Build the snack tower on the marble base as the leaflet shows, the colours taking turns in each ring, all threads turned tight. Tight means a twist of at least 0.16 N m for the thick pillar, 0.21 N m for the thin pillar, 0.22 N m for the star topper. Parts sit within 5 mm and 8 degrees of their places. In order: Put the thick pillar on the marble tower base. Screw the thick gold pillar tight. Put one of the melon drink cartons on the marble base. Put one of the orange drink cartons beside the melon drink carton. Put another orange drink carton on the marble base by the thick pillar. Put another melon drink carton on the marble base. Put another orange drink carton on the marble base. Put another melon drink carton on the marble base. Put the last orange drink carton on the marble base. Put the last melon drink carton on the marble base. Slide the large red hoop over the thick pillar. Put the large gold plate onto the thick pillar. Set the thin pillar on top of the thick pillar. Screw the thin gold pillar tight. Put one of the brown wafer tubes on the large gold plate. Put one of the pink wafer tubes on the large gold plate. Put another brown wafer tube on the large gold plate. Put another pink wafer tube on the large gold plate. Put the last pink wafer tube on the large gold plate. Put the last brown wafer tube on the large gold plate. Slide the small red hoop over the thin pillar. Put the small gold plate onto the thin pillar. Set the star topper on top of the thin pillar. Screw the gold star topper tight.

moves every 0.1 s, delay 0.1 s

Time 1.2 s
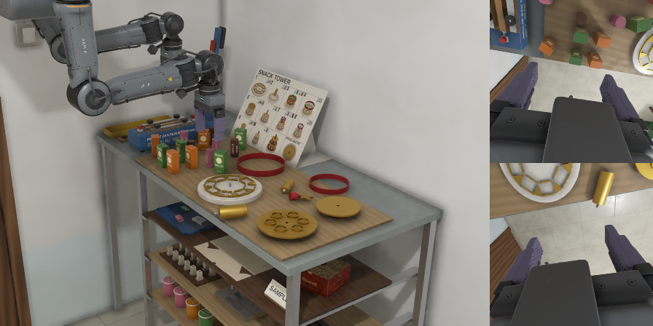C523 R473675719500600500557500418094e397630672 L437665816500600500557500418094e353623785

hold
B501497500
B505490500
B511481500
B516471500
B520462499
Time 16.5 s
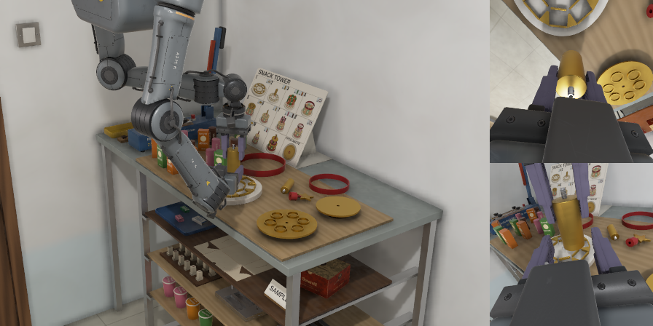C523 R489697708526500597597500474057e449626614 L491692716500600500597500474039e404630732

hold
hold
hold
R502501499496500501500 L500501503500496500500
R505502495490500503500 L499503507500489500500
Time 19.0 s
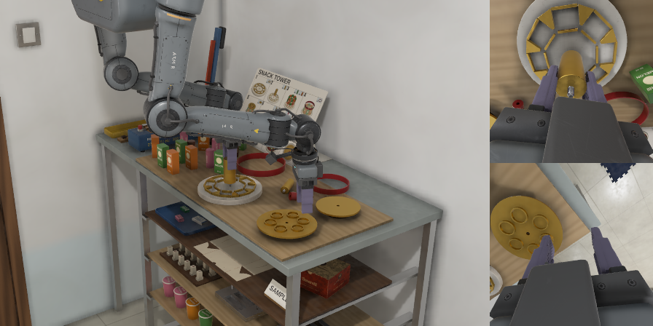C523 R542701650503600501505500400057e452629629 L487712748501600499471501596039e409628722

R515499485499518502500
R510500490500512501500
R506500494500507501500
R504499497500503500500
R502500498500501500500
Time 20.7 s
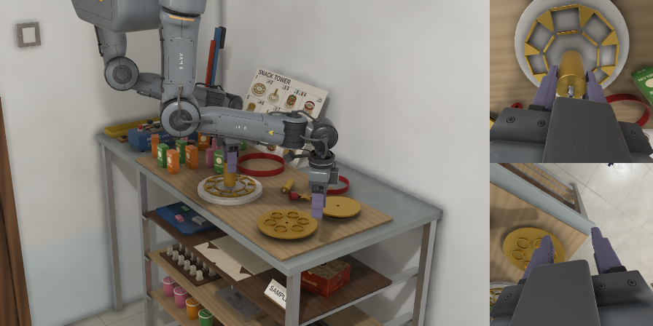C523 R548701643500600500478500403057e460630633 L487715747500600500471500596039e409628722

L500502500
L500503500500504500500
L500502500500524500500
L499501500500544500500
L499501500500553500500
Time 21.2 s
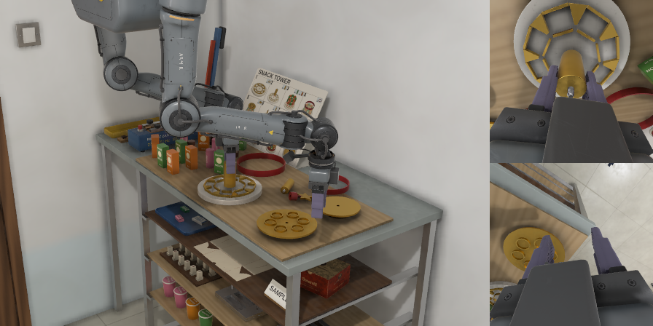C523 R548701643500600500478500403057e460630633 L488716747501600500486500599039e408629723

L499501500500556500500
L499501500501557500500e491502523
L499501500501556501500
L499501500501556501500
L499501500501556500500
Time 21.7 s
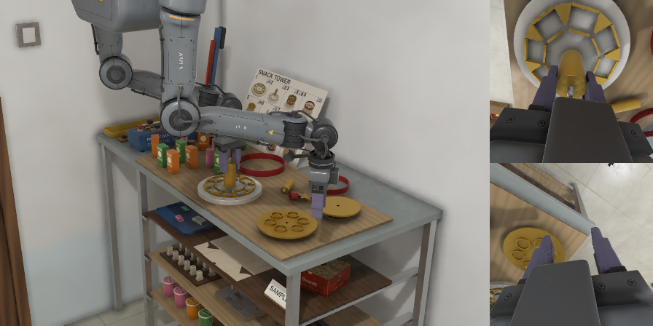C523 R548701643500600500478500403057e460630633 L487716747500600499585500553039e404630734

L499501500500556500500
L499501500500556500500e503498525
L499501500501556500500
L499501500501556500500
L499501500501556500500
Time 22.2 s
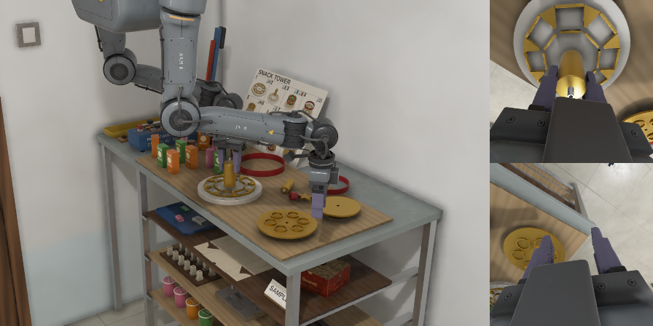C523 R549701643500600500478500403057e460630633 L487716747500600499587500451039e405629745

L499501500500555500500
L499501500500555500500
L499501500501555500500e515489530
L499501500501555500500
L499501500500555500500
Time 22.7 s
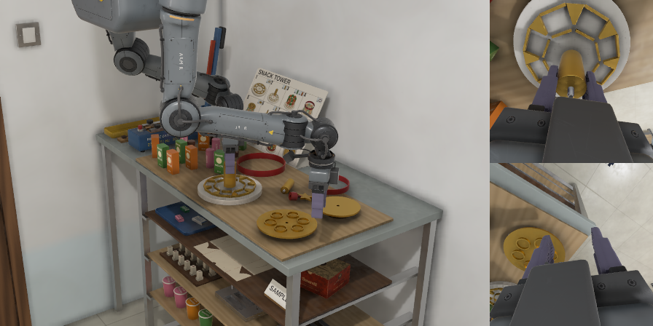C523 R549701643500600500478500403057e460630633 L487716747499600500499500400039e411625760

L499501500500555500500
L499501500500555500500
L500501500500555500500
L500501500500555500500
L500501500500555500500
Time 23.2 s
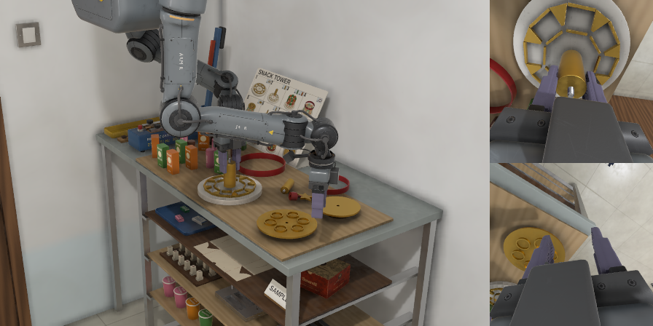C523 R549701643500600500478500403057e460630633 L487716748500600500412500453039e421617772

L500501500500555500500
L500501500500555500500
L500501500500555500500
L500501500500555500500
L500501500500555499500
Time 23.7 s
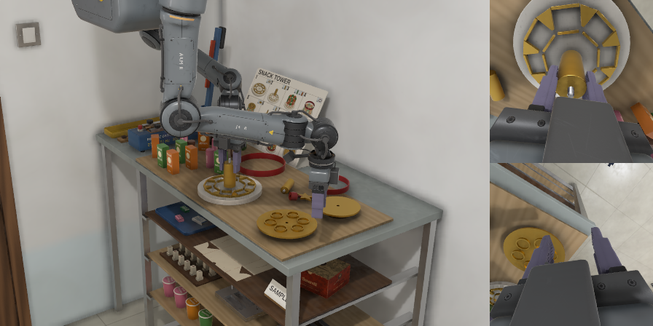C523 R549701643500600500478500403057e460630633 L487716748500600500416500554039e430609779

L500501499500555499500
L500501499500551500500
L500501500500532500500
hold
hold
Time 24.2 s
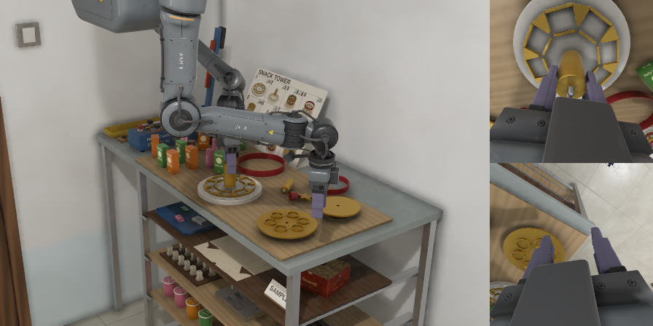C523 R549701643500600500478500403057e460630633 L487716748500600500482500598039e438602782

L499501500500500500500
hold
L499501500500499500510
hold
hold
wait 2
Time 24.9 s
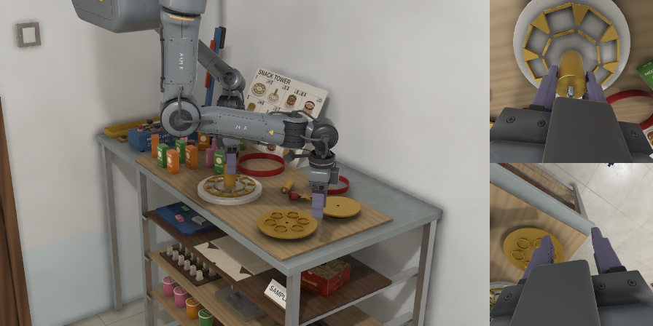C523 R549701643500600500478500403057e460630633 L487716748500600500482500598039e438602782

hold
L503499498500496499500
L502498498500476500500
L500498499500455500500
L499499500500446500500
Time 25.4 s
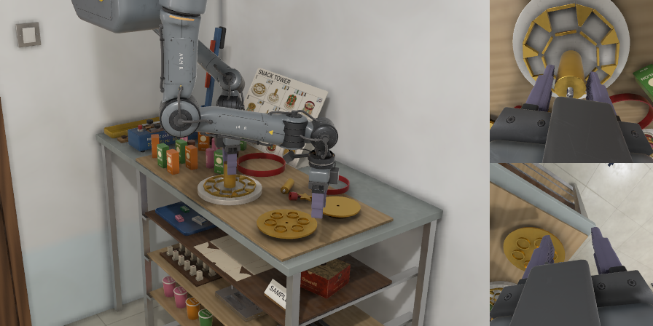C523 R548701643500600500478500403057e460630633 L487716748500600500467500594049e436603782

L499500500500444500500
L500500500500444500500
L500500500500445500500
L500500500500445500500
L500500500500445500500
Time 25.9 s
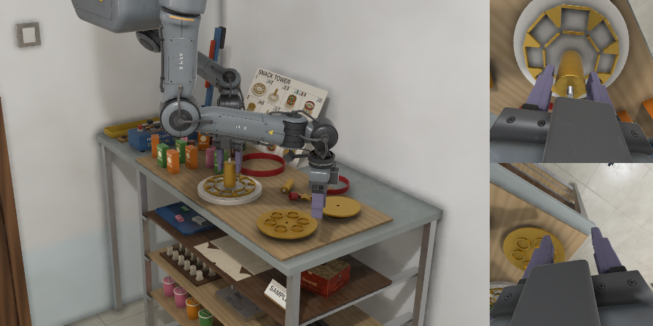C523 R548701643500600500478500403057e460630633 L487715748500600500401500517049e427612778

L500500500500444500500
L500500500500444500500
L500500500501445500500e486512484
L501500500501445500500
L501500499500445499500
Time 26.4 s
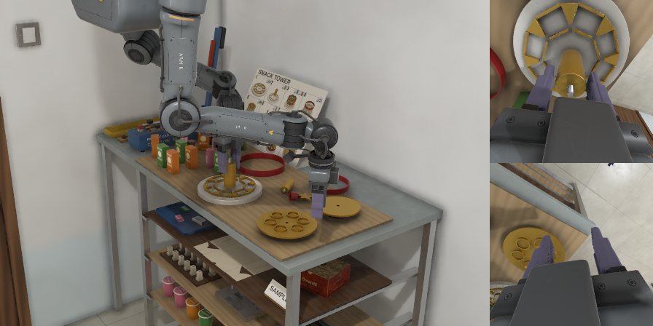C523 R548701643500600500478500403057e460630633 L487715748500600500438500422049e418619770

L499501500500444500500
L500500500500444500500
L501500500500445500500
L500500500500445500500
L500500500501445499500
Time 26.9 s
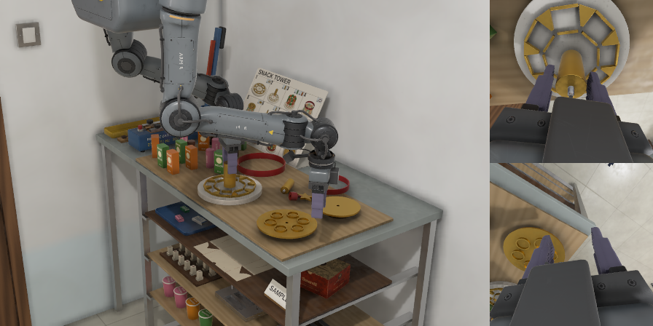C523 R548701643500600500478500403057e460630633 L487716748499600500539500408049e409626756

L500500500501445500500
L500500500500445500500e492505479
L501500499501445499500
L500500500501445500500
L500500499500445500500
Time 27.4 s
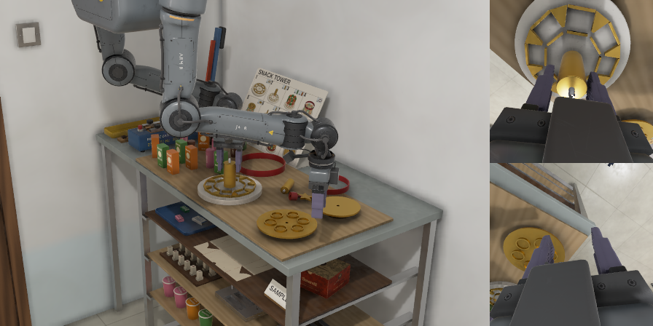C523 R548701643500600500478500403057e460630633 L487716748500600500600500491049e403629743

L501500500501445499500
L501500500501445500500
L500500500501446500500e504499484
L500500500501445500500
L500500501500445500500
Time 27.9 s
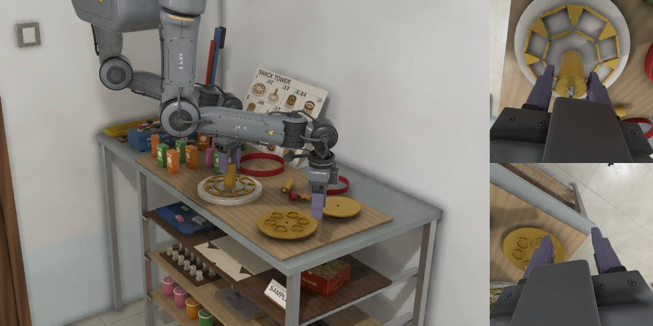C523 R549701643500600500478500403057e460630633 L487716747500600500556500583049e404630731

L501499500500445500500e510498482
L500500500501449500494
L499500500501469500500
L500500499500490500500
hold
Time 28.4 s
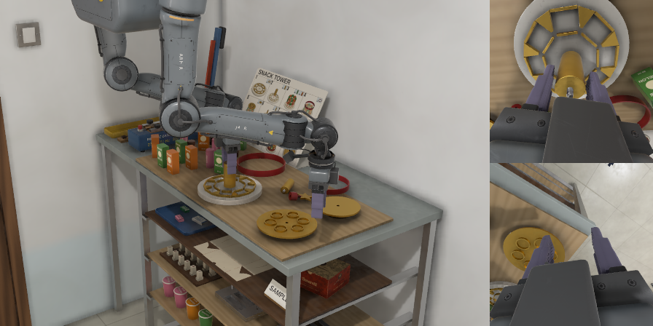C523 R548701643500600500478500403057e460630633 L487716747500600500471500596049e409628722

hold
L501500500500501500494
hold
L500500501500500500494
hold
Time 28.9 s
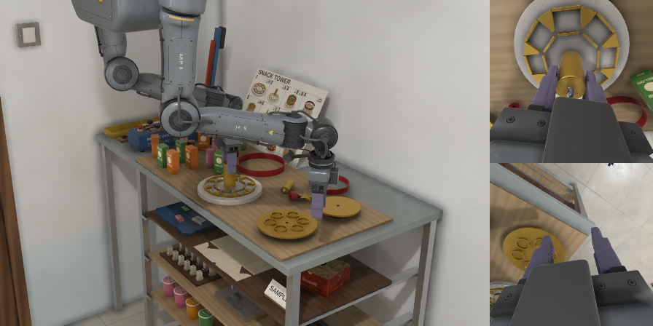C523 R548701643500600500478500403057e460630633 L487716747500600500468500595040e409628722

hold
L500500501500504500500
L500500501501524500500
L501500501501545500500
L501500501500554500500e488503522
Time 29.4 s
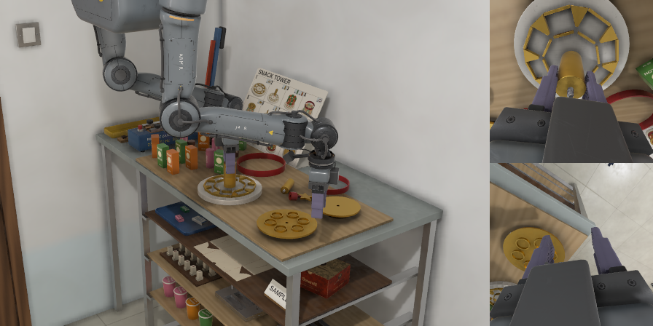C523 R548701643500600500478500403057e460630633 L487716747500600500493500600039e408629723

L501500500500556500500
L500500500501556500500
L500500500501557500500
L500500500501556500500
L500500499501556500500
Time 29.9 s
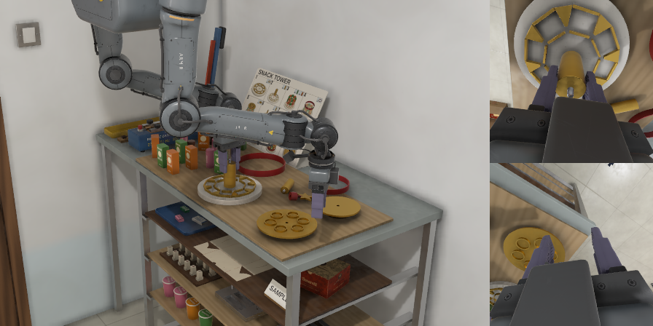C523 R548701643500600500478500403057e460630633 L487716748500600500584500554039e403630734

L500500499501556500500e501498524
L500500499500555500500
L499500499500555500500
L499500499500555500500
L499500499500556500500e510494528
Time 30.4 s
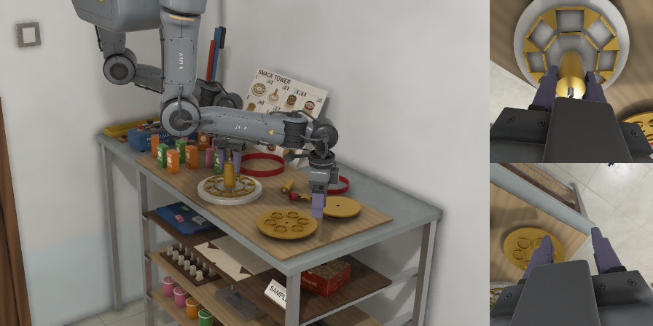C523 R549701643500600500478500403057e460630633 L488716748500600500588500452039e404629746

L499500499500556500500
L499500499500555500500
L498500499501555500500
L498500500500555500500
L498500500500555500500
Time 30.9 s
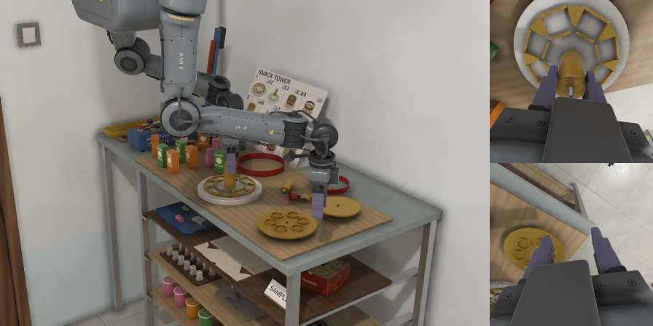C523 R549701643500600500478500403057e460630633 L488716747500600500500500400039e412625760

L498500500500555500500
L498500500500555500500
L498500501500556500500
L498500501500555500500
L499500501501555500500
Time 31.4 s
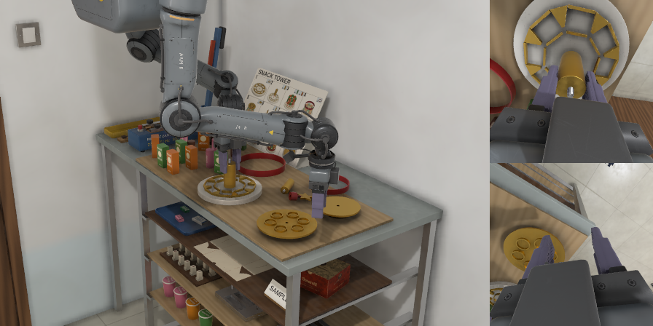C523 R549701643500600500478500403057e460630633 L487716747500600500412500452039e420617772

L499500501501555500500
L499500501500556500500
L499500501500556500500
L500500501500555500500
L500500501501555500500
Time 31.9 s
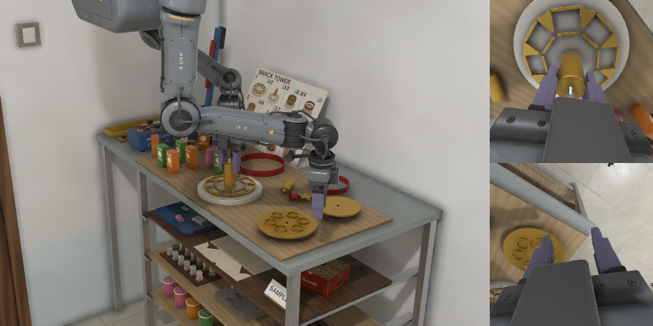C523 R549701643500600500478500403057e460630633 L487716747500600500416500554039e430609779

L500500501500555500500
L500500501500551500500e519483506
L500500501500532500500
L501500500500511500500
hold
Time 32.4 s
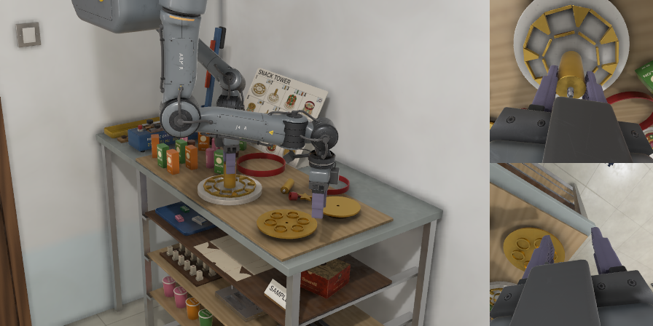C523 R549701643500600500478500403057e460630633 L487716747499600500482500598039e438601783

hold
L501500500500499500510
hold
hold
hold
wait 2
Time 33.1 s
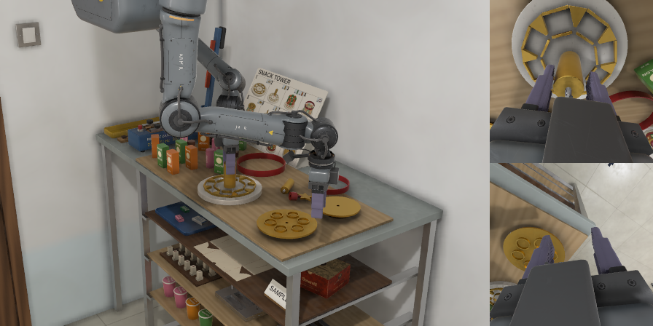C523 R548701643500600500478500403057e460630633 L487716748499600500482500598049e439601783

L500500499500496499500
L500500499500476499500
L500500500500455500500
L500500500500446500500
L500500500500444500500
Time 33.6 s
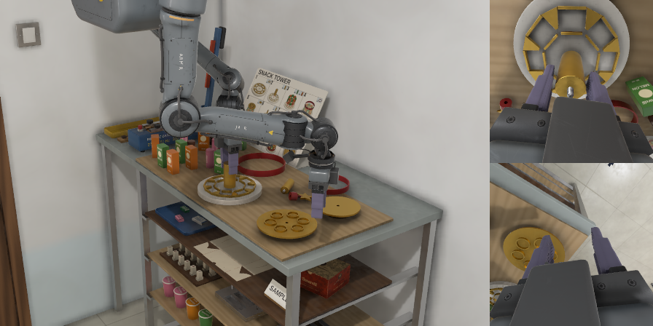C523 R548701643500600500478500403057e460630633 L487716747500600500448500586049e435604782

L500500500500444500500
L500500500500445500500
L500500500500445500500
L500500500500444500500
L500500500500444500500
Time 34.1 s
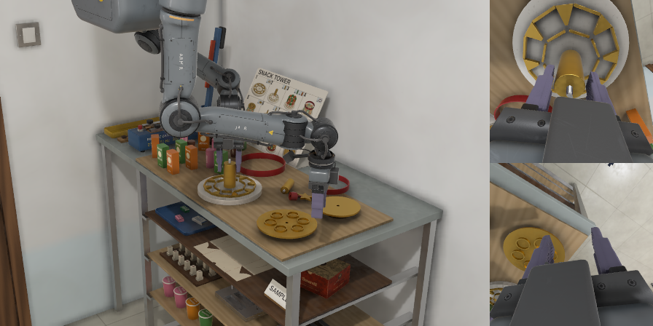C523 R548701643500600500478500403057e460630633 L487716748500600500400500496049e425613777

L500501500500445500500
L500501500501445500500
L500500500501444500500
L501500499500445500500
L500500500500445500500
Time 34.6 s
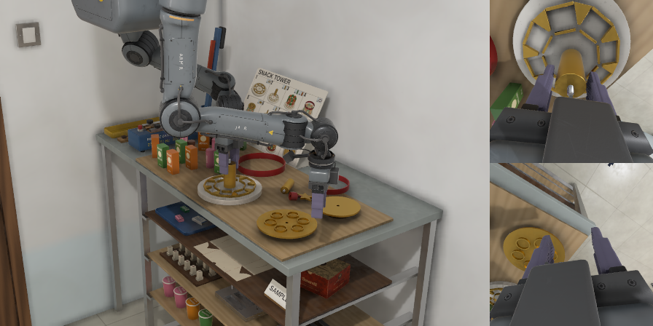C523 R548701643500600500478500403057e460630633 L487716748500600500456500410049e416621768

L500500500500444499500
L500500500500445499500
L500500500500445500500
L501500500501445500500e489507477
L500500500501445500500
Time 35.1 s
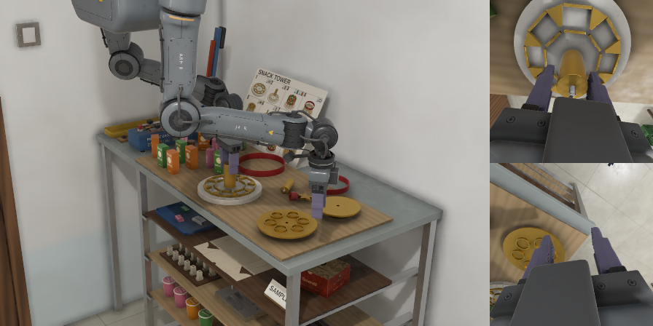C523 R548701643500600500478500403057e460630633 L487716748500600499558500419049e407627753

L500499500500445500500
L500500499500445500500
L501500500501445499500
L501500500501445499500
L500500500501445500500
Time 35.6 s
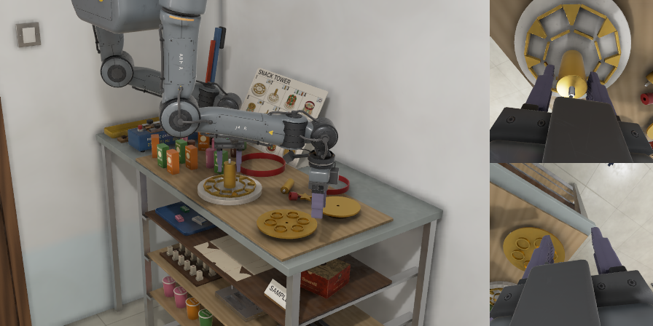C523 R549701643500600500478500403057e460630633 L487716748500600500599500512049e403630740

L500500500501445500500e502500485
L500500501501446500500
L500500500500445500500
L501500499500445500500
L501500500501445500500e510497483
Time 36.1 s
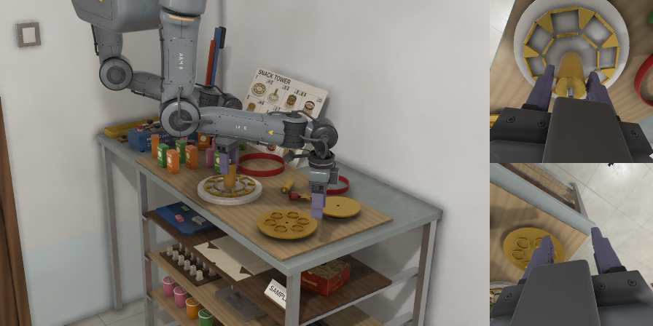C523 R548701643500600500478500403057e460630633 L487716748500600500537501593049e405630729

L500500501501449500494
L499500500500469500500
L500500499500490500500
L500500501501499501494
L500500501
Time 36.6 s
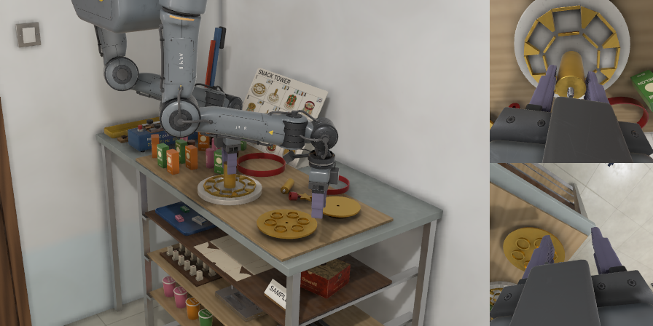C523 R548701643500600500478500403057e460630633 L487716747500600500468501595043e409628722

L500500501500501500494
hold
hold
L500500501500504500500
L500500501500523500500
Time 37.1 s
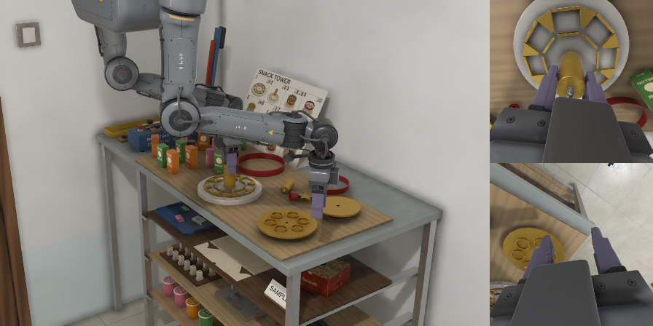C523 R548701643500600500478500403057e460630633 L487716747500600500469500595039e409628722

L501500501500545500500
L501500501500554500500e487504521
L501500500500556500500
L500500500500557500500
L500500499500557500500
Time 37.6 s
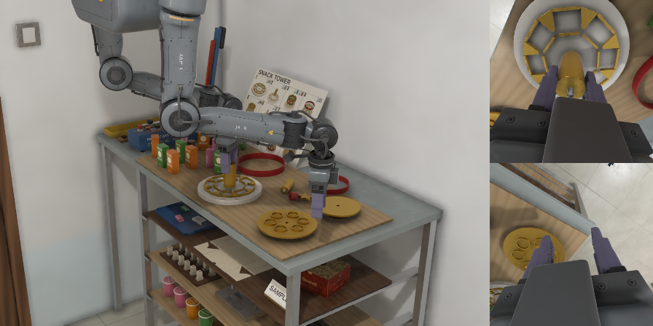C523 R548701643500600500478500403057e460630633 L487716748500600500553500585039e404630730

L500500499501556500500
L500500499501556500500e499499524
L500500499501556500500
L499500498500556500500
L499500498500556500500
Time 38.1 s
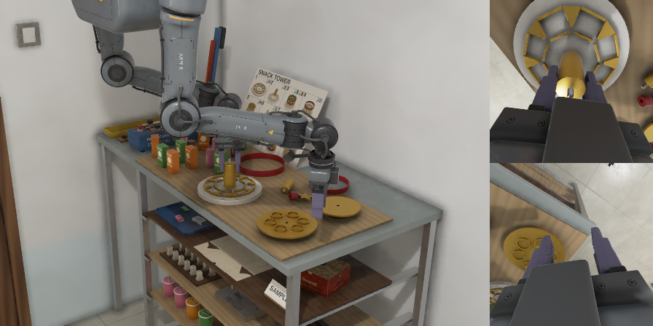C523 R549701643500600500478500403057e460630633 L487716748500600500600500504039e403630741

L498500498501555500500e508495527
L498500498501555500500
L498500498500556500500
L497500499500556500500
L497500499500555500500
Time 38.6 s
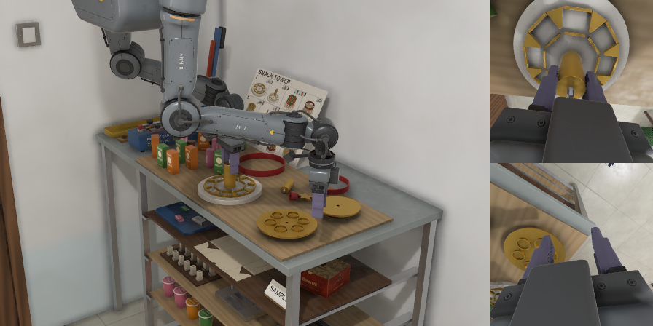C523 R549701643500600500478500403057e460630633 L488716748500600500542500409039e408627755

L497500499500555500500
L497500500501556500500
L497500500501555500500
L497500501501555500500
L497500501501556500500
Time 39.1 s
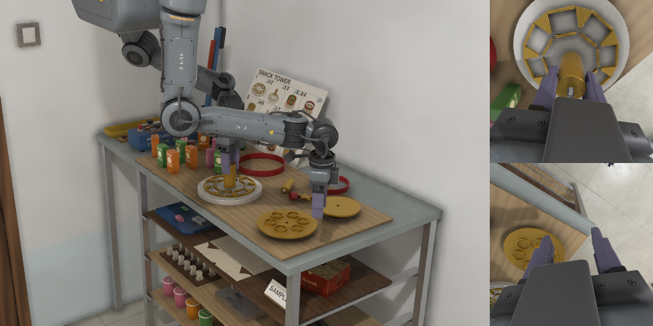C523 R549701643500600500478500403057e460630633 L488716747500600500441500420039e417620768

L497500501501556500500
L498500502501555500500
L498500502501555500500
L498500502501555500500
L499500502501555500500
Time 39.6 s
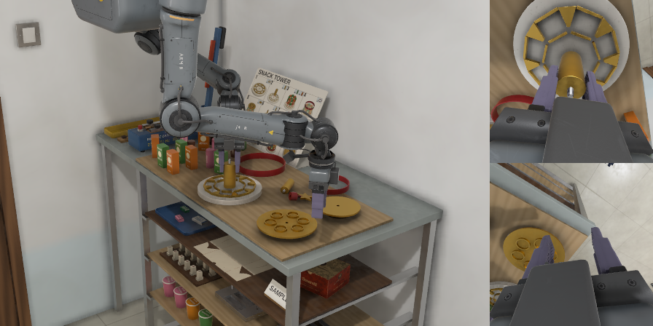C523 R549701643500600500478500403057e460630633 L487716747500600499401500514039e426612777

L499500502501555500500
L500500502501556500500
L500500501500556500500e520482507
L500500501500551500500
L500500501500531500500
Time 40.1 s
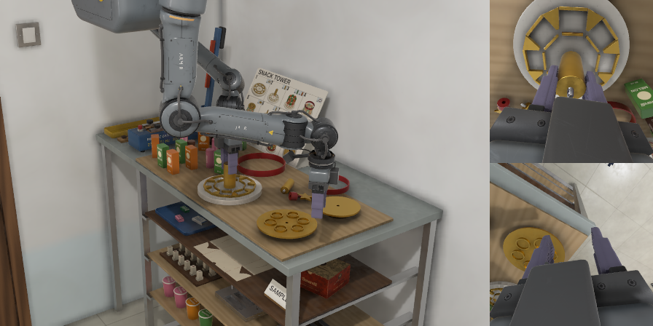C523 R549701643500600500478500403057e460630633 L487716747499600500464500593039e436604782

L500500501500511499500
hold
hold
L501500500500499500510
hold
